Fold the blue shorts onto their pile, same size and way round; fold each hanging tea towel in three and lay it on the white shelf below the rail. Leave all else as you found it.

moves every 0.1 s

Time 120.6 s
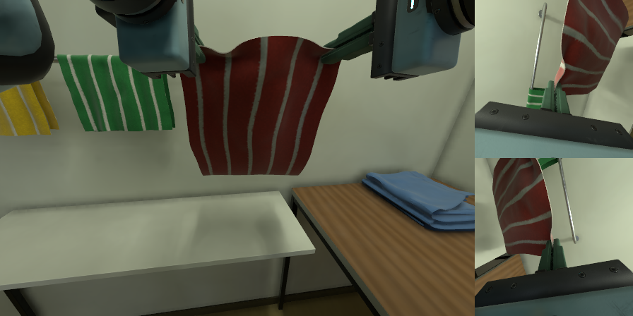C522 R529491333467525591497403525002e613512264 L482489329510525596503597475002e408511285 E500522

R500499499499500500500 L500499499
hold
L500500500
R500500500
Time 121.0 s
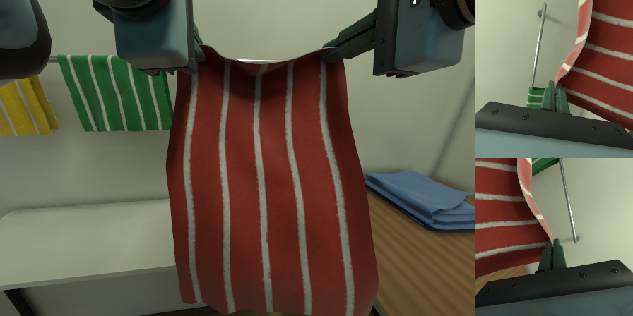C522 R529491333467525591497403526002e613513265 L482489328510525596503597475002e408511285 E500522

hold
hold
hold
hold
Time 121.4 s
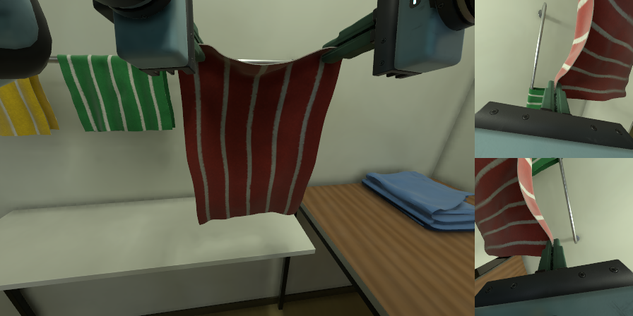C522 R529491333467525591497403526002e613512265 L482489329510525596503597475002e408511285 E500522

hold
hold
hold
hold
